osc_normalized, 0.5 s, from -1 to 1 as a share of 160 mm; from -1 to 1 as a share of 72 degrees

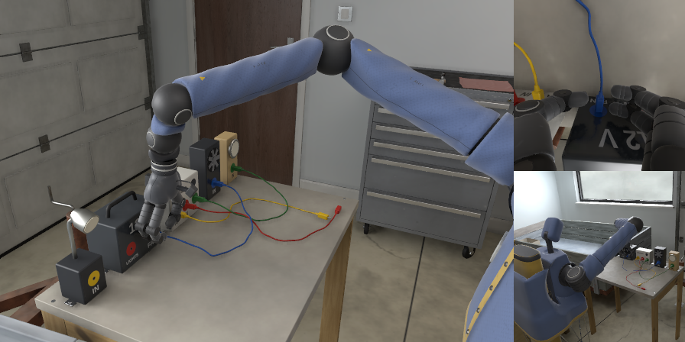R 889 45 61, 10 0 -100, -9 100 -1, 33, tips 0 -28 159, 15 26 160, -15 27 160. Base. Camera 254 780 667, 41 -81 -42, -89 -46 2

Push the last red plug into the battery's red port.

[-0.479, -0.433, 0.166, 0.094, -0.186, -0.164, 0.51, 0.000, 0.000, 0.000, 0.000, 0.000, 0.000, 0.000, 0.000, 0.000, 0.000, -0.001, -0.001]
